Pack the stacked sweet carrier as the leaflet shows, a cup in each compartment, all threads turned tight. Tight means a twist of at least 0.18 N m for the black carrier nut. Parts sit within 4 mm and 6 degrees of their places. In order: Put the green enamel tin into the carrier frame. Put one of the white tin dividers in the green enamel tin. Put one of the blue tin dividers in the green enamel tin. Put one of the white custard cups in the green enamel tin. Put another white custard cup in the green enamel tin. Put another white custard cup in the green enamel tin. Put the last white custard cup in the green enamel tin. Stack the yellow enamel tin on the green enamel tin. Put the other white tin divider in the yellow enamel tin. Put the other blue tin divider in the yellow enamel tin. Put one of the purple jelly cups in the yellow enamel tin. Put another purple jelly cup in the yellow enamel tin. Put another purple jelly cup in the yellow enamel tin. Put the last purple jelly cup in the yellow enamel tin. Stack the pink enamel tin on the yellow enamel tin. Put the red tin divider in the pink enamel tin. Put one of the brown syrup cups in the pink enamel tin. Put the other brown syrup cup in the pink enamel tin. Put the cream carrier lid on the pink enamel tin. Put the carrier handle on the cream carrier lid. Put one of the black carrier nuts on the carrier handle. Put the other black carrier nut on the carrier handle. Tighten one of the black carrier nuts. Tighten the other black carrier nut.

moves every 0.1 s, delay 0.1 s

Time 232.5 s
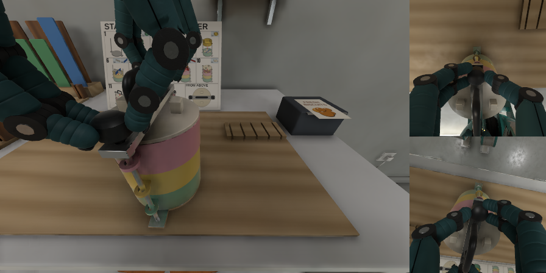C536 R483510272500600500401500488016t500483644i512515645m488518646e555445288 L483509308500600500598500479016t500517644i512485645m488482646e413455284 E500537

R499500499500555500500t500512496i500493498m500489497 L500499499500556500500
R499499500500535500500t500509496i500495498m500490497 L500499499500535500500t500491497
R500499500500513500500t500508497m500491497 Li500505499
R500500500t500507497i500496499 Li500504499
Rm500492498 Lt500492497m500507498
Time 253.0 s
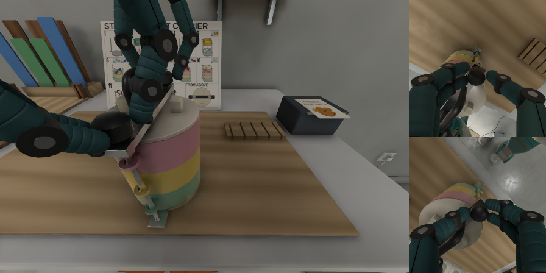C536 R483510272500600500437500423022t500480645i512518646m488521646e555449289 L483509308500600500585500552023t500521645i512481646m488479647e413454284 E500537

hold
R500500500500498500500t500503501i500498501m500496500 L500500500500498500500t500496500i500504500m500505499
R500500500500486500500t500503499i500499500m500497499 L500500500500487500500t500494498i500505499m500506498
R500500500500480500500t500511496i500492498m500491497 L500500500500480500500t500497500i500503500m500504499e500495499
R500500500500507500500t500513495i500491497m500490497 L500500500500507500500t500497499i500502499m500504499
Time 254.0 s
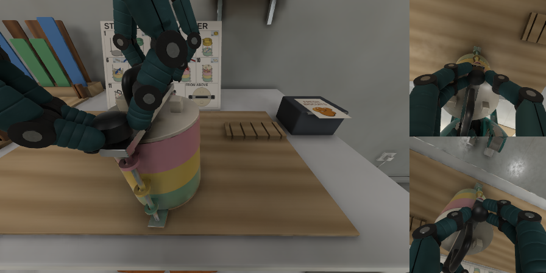C536 R483510272500600500406500466016t500483644i512515645m488518646e555447288 L483509308500600500600500501017t500517645i512485646m488482646e413455284 E500537

R499500499500560500500t500508497i500496498m500493497e499490497 L500499499500560500500
R499500500500556500500t500506498i500497499m500493498 L500499499500556500500t500492498i500505499m500508498
R499500500500535500500t500508497i500497499 L500499499500535500500
Rt500507498 Lt500492497
Ri500497499
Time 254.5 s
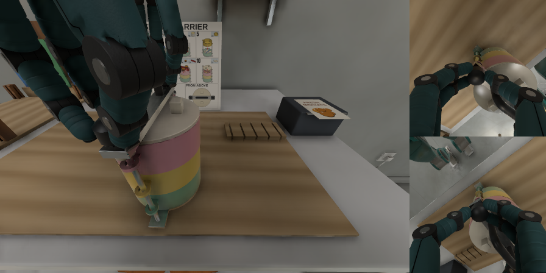C536 R483511271500600500419501559016t500483644i512515645m488518646e554443287 L483509307500600500557500418016t500517645i512485646m488483646e413457284 E500537

Rt500508498i500496499m500492498 L500500500t500494498i500503499m500507498
R500500500500503500500t500506498i500497499m500494498 L500500500500502500500t500496498i500502499m500505498
R500500500500514500500t500502499i500499499m500498499 L500500500500514500500t500499500i500501500m500502500
R500500500500520500500t500499500i500501500m500501500 L500500500500520500500t500501500i500499500m500499500
R500500501500493500500t500498500i500502500m500502500 L500500500500494500500t500502500i500498500m500498500
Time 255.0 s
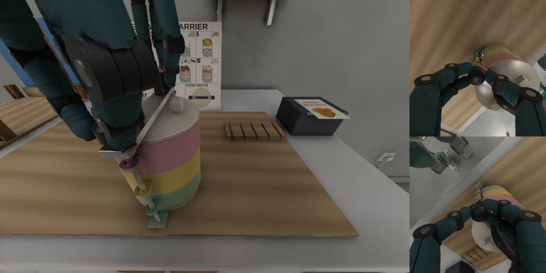C536 R483511271500600500425501566017t500483645i512515645m488518646e554443287 L483509308500600500549501413016t500518645i512485646m488482647e413457284 E500537

R501500501500460500500i500502500e502504502 L500500501500460500500t500502500i500497500m500497500
R502500501500444500500 L500500501500444500500
R501499500500441500500 L500500501500441500500i500498500
R501499500500441500500 L500499501500441500500i500498500
R501500501500441500500m500499500e501506501 L499500501500440500500t500501500e499494499
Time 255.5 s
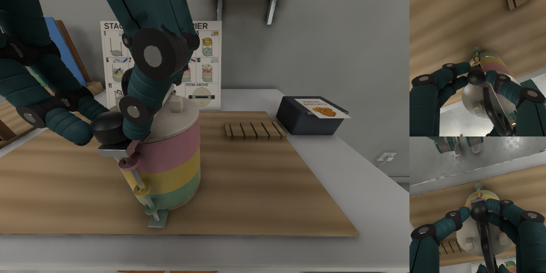C536 R483510271500600499400500507021t500481645i512518646m488520646e555445288 L483509308500600500592500460022t500520645i512482646m488479647e413456284 E500537

R500501501500440500500t500499500 L499500501500440500500
R500500501500444500500 L499500501500445500500t500501500i500499501
R500500501500466500500 L499500501500466500500t500501500
R500500501501488500500 L499500500500488500500
R500500500 L500500500i500499500
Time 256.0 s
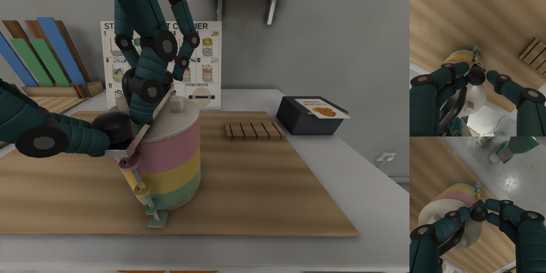C536 R483510272500600500437500423022t500480645i512518645m488520646e555449289 L483509308500600500585500552024t500521645i512480647m488479647e413454284 E500537

R500500499500500500500 L500500500500500500500
R500500500500498500500t500503500i500498501m500501500 L500500500500498500500t500496500i500504500m500505500
R500500500500486500500t500503499i500500501m500498499 L500500500500486500500t500497499i500504499m500503499
R500500500500480500500t500510497i500494499m500492498 L500500500500480500500t500489496i500510497m500510497
R500500500500507500500t500515494i500490496m500487496 L500500500500507500500t500498499i500502499m500503499
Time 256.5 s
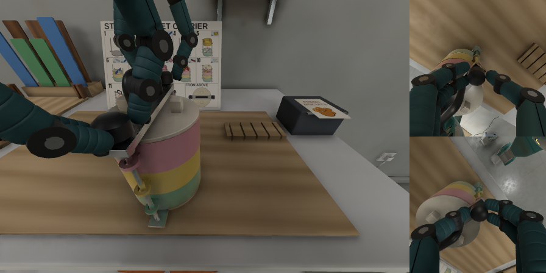C536 R483510272500600500446500416020t500482645i512517646m488520646e555449289 L483509308500600500579500561020t500519645i512482647m488481647e413454284 E500537

R500500499500540500500t500508497i500495498m500492498e500492499 L501499499500540500500t500492498i500505499m500507498
R500500498500556500500t500509497i500496499m500491498 L501499499500556500500t500487495i500509497m500512496
R500499498500559500500i500496499m500490498 L501500499500559500500t500484494i500511496m500514495
R499499499500559500500t500510496m500490497 L501500499500559500500
R499500499500560500500i500494498m500489496e499491498 L501499499500560499500t500491497i500505499m500508498
